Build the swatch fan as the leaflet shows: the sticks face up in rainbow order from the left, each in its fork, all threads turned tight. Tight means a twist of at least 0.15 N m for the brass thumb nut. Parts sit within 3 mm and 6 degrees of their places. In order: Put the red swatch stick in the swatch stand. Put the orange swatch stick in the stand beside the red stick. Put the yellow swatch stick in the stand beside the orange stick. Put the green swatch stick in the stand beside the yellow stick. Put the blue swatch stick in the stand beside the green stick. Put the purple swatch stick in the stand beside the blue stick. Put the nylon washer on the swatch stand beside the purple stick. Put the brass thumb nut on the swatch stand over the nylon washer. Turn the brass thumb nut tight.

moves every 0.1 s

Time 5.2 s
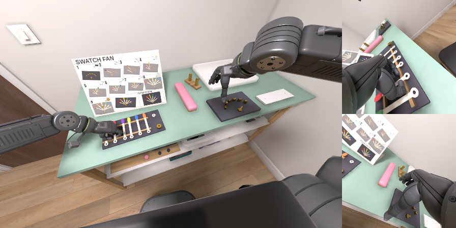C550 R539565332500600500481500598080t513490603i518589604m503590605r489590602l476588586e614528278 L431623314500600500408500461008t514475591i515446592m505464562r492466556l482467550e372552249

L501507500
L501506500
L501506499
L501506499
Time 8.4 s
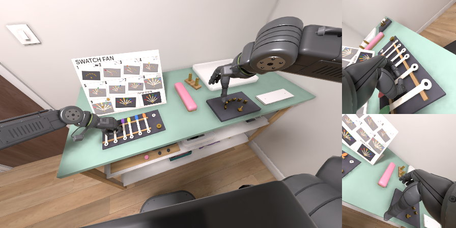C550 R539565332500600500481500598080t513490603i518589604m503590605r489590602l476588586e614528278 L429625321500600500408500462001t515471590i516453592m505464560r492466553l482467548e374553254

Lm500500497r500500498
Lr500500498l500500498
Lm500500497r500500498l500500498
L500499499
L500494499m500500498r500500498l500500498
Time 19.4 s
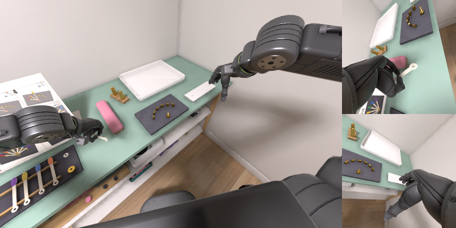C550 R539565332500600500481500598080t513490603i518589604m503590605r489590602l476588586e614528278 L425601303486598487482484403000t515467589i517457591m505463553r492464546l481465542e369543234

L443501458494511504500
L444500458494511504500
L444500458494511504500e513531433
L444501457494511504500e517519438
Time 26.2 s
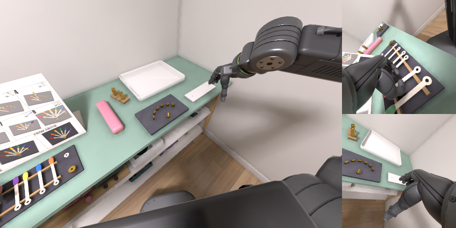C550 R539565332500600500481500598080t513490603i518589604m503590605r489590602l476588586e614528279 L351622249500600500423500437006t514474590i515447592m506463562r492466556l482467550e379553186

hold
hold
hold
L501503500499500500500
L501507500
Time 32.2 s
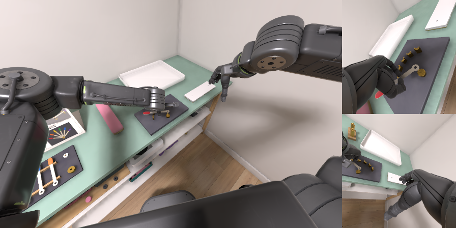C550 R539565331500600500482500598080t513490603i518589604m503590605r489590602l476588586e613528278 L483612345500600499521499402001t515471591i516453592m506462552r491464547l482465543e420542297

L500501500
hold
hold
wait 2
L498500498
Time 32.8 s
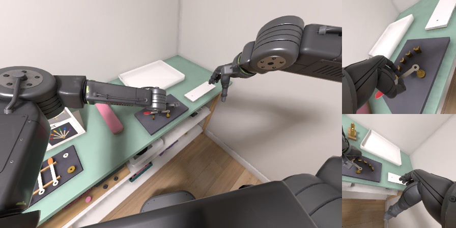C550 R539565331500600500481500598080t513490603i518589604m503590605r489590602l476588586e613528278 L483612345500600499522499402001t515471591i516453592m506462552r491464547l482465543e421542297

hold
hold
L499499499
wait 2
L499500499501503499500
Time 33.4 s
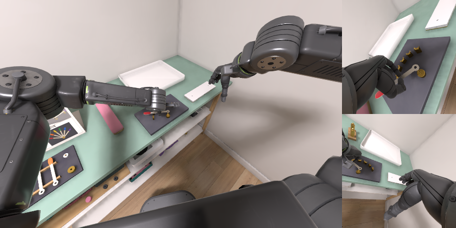C550 R539565331500600500481500598080t513490603i518589604m503590605r489590602l476588586e613528278 L483612345500600499522499402001t515471591i516453592m506462552r491464547l482465543e420542297

L499502499501506499500
L499504498500506500500
L499505499
L499505499
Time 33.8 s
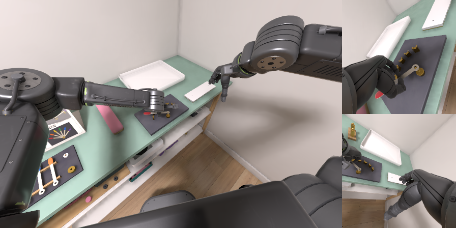C550 R539565331500600500481500598080t513490603i518589604m503590605r489590602l476588586e613528278 L483614345500600499516499401001t515471591i516453592m506462552r491464547l482465543e419542296

L499505499
hold
L499502499
hold
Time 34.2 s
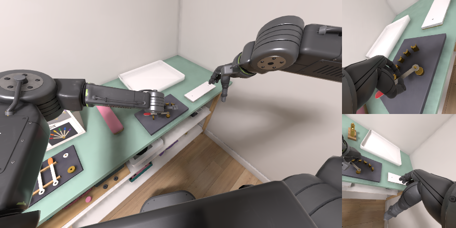C550 R539565331500600500481500598080t513490603i518589604m503590605r489590602l476588586e613528278 L482615345500600499516499401001t515471591i516453592m506462552r491464547l482465543e419543297

hold
hold
L499503499
L499507499
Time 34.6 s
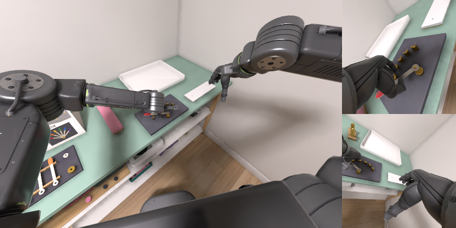C550 R539565331500600500481500598080t513490603i518589604m503590605r489590602l476588586e613528278 L482615345500600499516499401001t515471591i516453592m506462552r491464547l482465543e419543297

L499511498
L499512499
L499511499
L499510499
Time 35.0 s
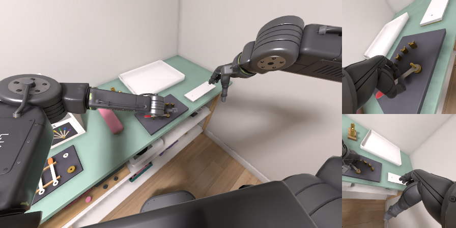C550 R539565331500600500481500598080t513490603i518589604m503590605r489590602l476588586e613528278 L482619345500600499516499401001t515471591i516453592m506462552r491464547l482465543e420546297

L500507498
hold
L500501499
hold
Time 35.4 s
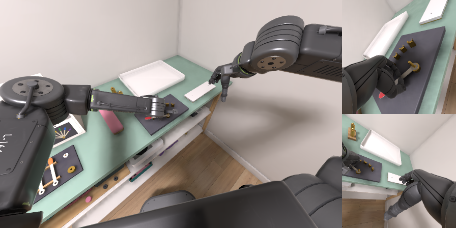C550 R539565331500600500481500598080t513490603i518589604m503590605r489590602l476588586e613528278 L482621345500600499516499401001t515471591i516453592m506462552r491464547l482465543e420547297

hold
Lt500496498i500503499
L499499499t500499499i500501499
Lt500501500i500499500
Lt500502500
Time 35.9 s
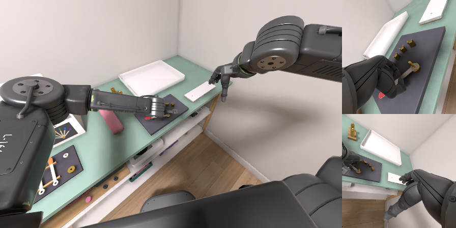C550 R539565331500600500481500598080t513490603i518589604m503590605r489590602l476588586e613528278 L482621345500600499516499401001t515471591i516453592m506462552r491464547l482465543e420548297

Li500497500
Lt500503500i500495500m500501504r500500502l500502502
Li499496500m500500505r500501503l500501502
Li499497500m500500506r500501506l501502505
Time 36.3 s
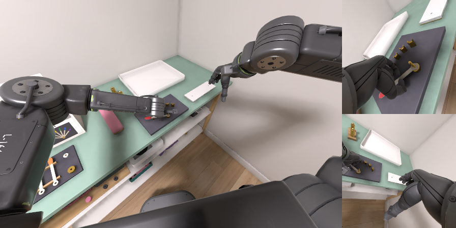C550 R539565331500600500481500598080t513490603i518589604m503590605r489590602l476588586e613528278 L482621345500600499516499401006t515474591i515448592m506463555r491465549l481466544e420547297

Lt499500500m500500505r500501505l501501503
L500497499m500500504r500500503l500500502
L499493499m500501503r500500502l500500501e501494500
L499483498l500500501e497487498
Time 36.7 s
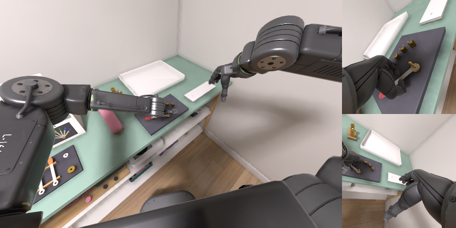C550 R539565331500600500481500598080t513490603i518589604m503590605r489590602l476588586e613528278 L482620345500600499516499401006t514474591i515447592m506463561r491465553l482467548e420547297

L496472496500501500500l501501502e491481495
L485466489500504500500m500500501r500500501l500500501e479476489
L472464481500507500500l500500501
L460467473500510500500l500500501
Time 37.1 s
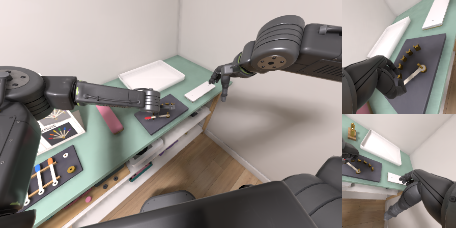C550 R539565331500600500481500598080t513490603i518589604m503590605r489590602l476588586e613528278 L478610342500600500512500401006t514474591i515447592m506464562r491466555l482467549e414539294

L453471468500512499500r500501501
L449479465500514499500e442487456
L447486463500515500500e441492449
L446493462499515500500e443499443
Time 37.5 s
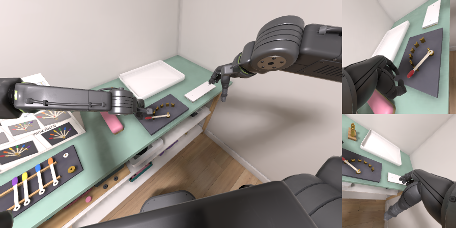C550 R539565331500600500481500598080t513490603i518589604m503590605r489590602l476588586e614528278 L465603333500600501500501400006t514474591i515447592m506464562r491466556l482467550e395534280

L446497461499515500500e445504436
L445500461499515500500e450508430
L445500461499515500500
L445501461499515500500
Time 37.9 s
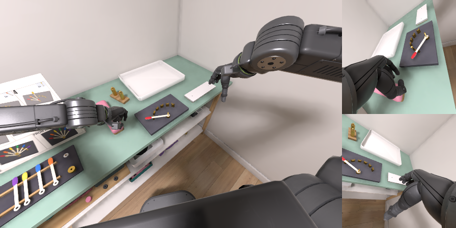C550 R539565331500600500481500598080t513490603i518589604m503590605r489590602l476588586e614528278 L444602319500600500480500402006t514474591i515447592m506464562r491467556l482467550e377537257

L446501461499515500500e470530416
L446501462499515500500
L446500462500515500500
L446500462500515500500
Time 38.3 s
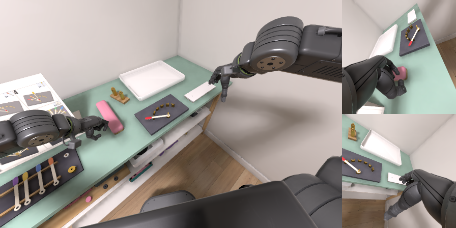C550 R539565332500600500481500598080t513490603i518589604m503590605r489590602l476588586e614528278 L428602308500600500465500406006t514474591i515447592m506464562r491467556l482467550e369547228

L446500462500515500500
L446501462499515500500e512536435
L445502462499515500500e515531443
L447508463499515500500e516527454
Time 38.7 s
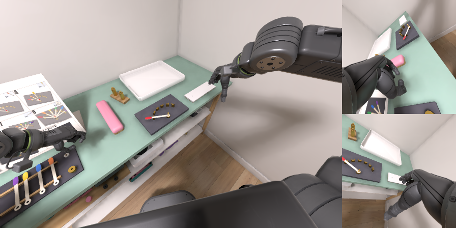C550 R539565332500600500481500598080t513490603i518589604m503590605r489590602l476588586e614528279 L407602294501600500448501415006t514474591i515447592m506464562r491467556l482467550e372559204

L449516464499514500500e516522462
L452525466499513500500
L456531469500512500500
L462534472499510501500
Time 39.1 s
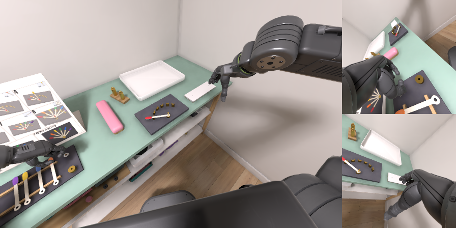C550 R539565332500600500481500598080t513490603i518589604m503590605r489590602l476588586e614528279 L391609283501600500435501424006t514474591i515447592m506464562r491467556l482467550e377566193

L469533477500508501500
L479530484499506501500
L489526491
L496517496e500503501
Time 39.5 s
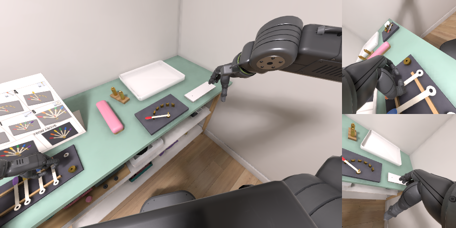C550 R539565332500600500481500598080t513490603i518589604m503590605r489590602l476588586e614528279 L382620277501600500429501430006t514474591i515447592m506464562r491467556l482467550e378567191

L499508498
hold
hold
hold
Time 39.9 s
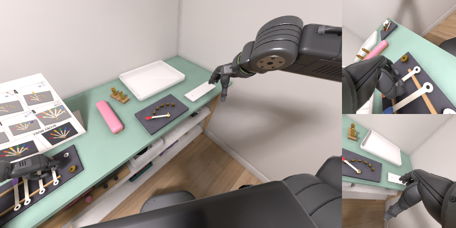C550 R539565332500600500481500598080t513490603i518589604m503590605r489590602l476588586e614528279 L382622277501600499429500430006t514474591i515447592m506464562r491467556l482467550e378567191

hold
hold
L501499500
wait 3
L501503499
L501507499501500500500
L501509499
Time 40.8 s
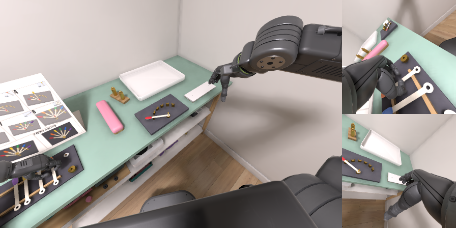C550 R539565332500600500481500598080t513490603i518589604m503590605r489590602l476588586e614528279 L382623277501600500429500430006t514474591i515447592m506464562r491467556l482467550e378567191

L500508499e498495502
Le498495502
L501502499
hold
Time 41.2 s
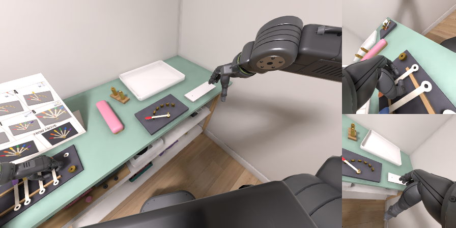C550 R539565332500600500481500598080t513490603i518589604m503590605r489590602l476588586e614528279 L382625277501600500429501430006t514474591i515447592m506464562r491467556l482467550e378566191

hold
hold
Lt500498500i500503500
Lt500496500i500505500
hold
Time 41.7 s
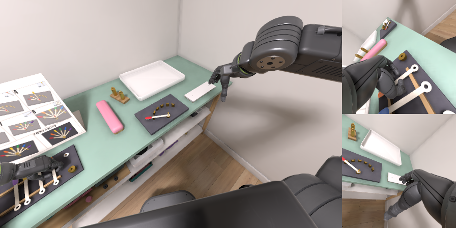C550 R539565332500600500481500598080t513490603i518589604m503590605r489590602l476588586e614528279 L382625277501600500429501430003t514472591i515449592m506464562r491467556l482467550e378566191

Lt500497500i501505500
Lt500498500i501505500
Lt500501499i500501499
Lt501498498i501503498m500500499r500500499l500500499
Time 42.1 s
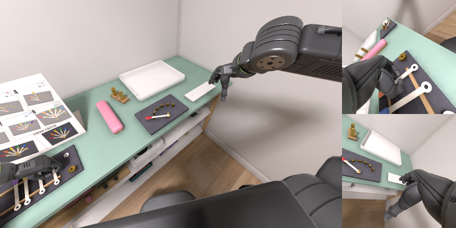C550 R539565332500600500481500598080t513490603i518589604m503590605r489590602l476588586e614528279 L382625277501600500429501430001t514471591i515453592m506464562r491467556l482467550e378566191

Lt501496497i501503497m500500497r500500497l501500498
Lt501495498i501504498
Li500505498m500500497l501499498
Lm500500497r500500498l501500498
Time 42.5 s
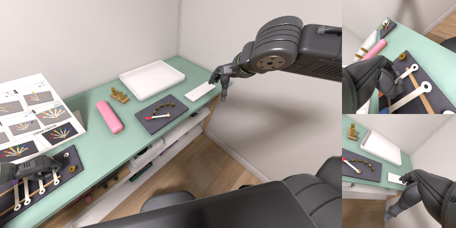C550 R539565332500600500481500598080t513490603i518589604m503590605r489590602l476588586e614528279 L382625277501600500429501430000t515471590i515453592m506464559r491467553l482467548e378566191

Lt501495498r500500498
Lm500500497r500500498l500500498
hold
Lm500500497r500500498l500500498
L500495499
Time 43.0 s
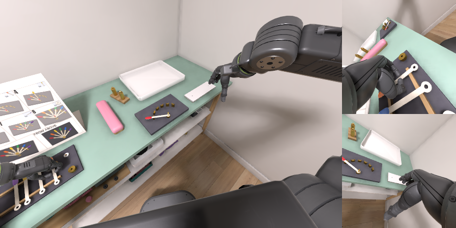C550 R539565332500600500481500598080t513490603i518589604m503590605r489590602l476588586e614528279 L382625277501600500429501430000t515471590i515453592m506464555r492467551l482467545e378566191

L500488499
L504478502m500499499r500499498l500499499
L511470507500499501500
L521464514500497501500
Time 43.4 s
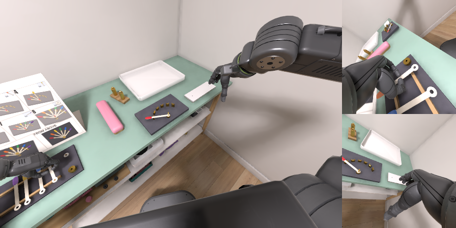C550 R539565332500600500481500598080t513490603i518589604m503590605r489590602l476588586e614528279 L384618278500600500429500429001t515471591i515453592m506463553r492466548l482466544e378566191

L531460521500495500500e493493513
L539460527500493500500e490491520
L544463531500492500500e487488526
L548472534500492500500e485484534
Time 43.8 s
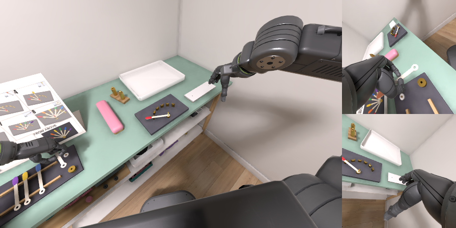C550 R539565332500600500482500598080t513490603i518589604m503590605r489590602l476588586e614528279 L397605287499600499435499424001t515471591i515453592m506463553r492466548l482466544e375562197

L552483536501492499500
L554492537501491499500
L556498538501491499500
L556500538501491499500
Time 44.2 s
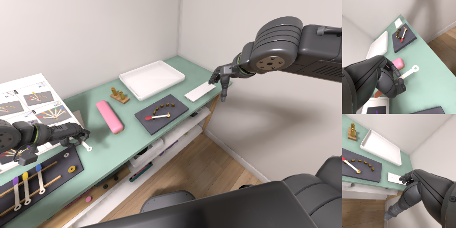C550 R539565332500600500482500598080t513490603i518589604m503590605r489590602l476588586e614528279 L415602301499600499444499417001t515471591i515453592m506463553r492466548l482466544e369554213

L556499539501491499500
L556500539501491500500
L556499539501491500500
L556500539501491500500e521475580
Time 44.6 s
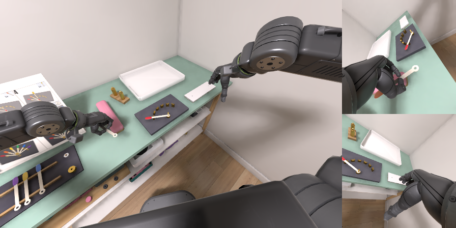C550 R539565332500600500482500598080t513490603i518589604m503590605r489590602l476588586e614528279 L433602314499600499452499412001t515471591i515453592m506463553r492466548l482466544e370544238

L556499539501490499500e528479577
L556500539501490499500
L556500539501490500500
L556500540501491500500
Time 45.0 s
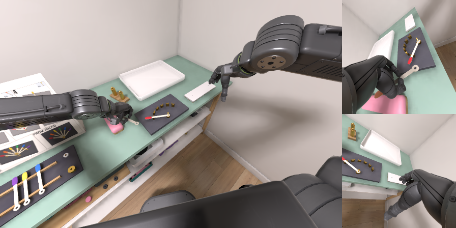C550 R539565331500600500482500598080t513490603i518589604m503590605r489590602l476588586e614528278 L452602327499600499463498407001t515471591i515453592m506463553r492466548l482466544e380537264

L555501540502491500500e548497560
L554505539502491500500e552500555
L552511537501491500500
L548516535501491500500
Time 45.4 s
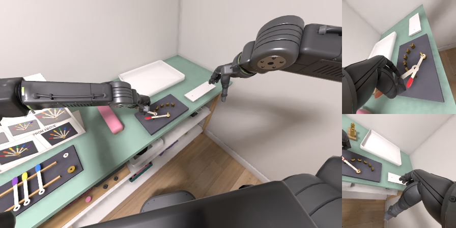C550 R539565331500600500482500598080t513490603i518589604m503590605r489590602l476588586e613528278 L471604340499600499472499404001t515471591i515453592m506463553r492466548l482466544e397537283

L543519531501492500500
L534519525501494500500
L524519518501496500500
L514515511502497500500
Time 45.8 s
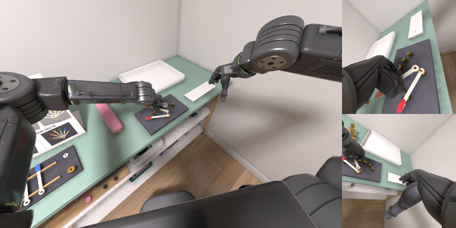C550 R539565331500600500482500598080t513490603i518589604m503590605r489590602l476588586e613528278 L482610349499600499479499402001t515471591i515453592m506463553r492466548l482466544e411542293

hold
hold
Lt499494497i501505497m500500499r500499499l500499499
L499500499
